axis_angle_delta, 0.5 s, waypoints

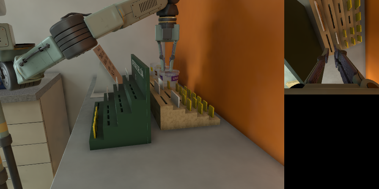R 713 -243 223, -1 1 -100, 81 -58 -1, 16. Base. Camera 268 -890 359, 44 85 -30, 88 -47 -4

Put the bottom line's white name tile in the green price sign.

position: 2.4 -1.9 -7.2; rotation: -0.03 -0.03 1.00 15.1
base: 0.0 0.0 0.0
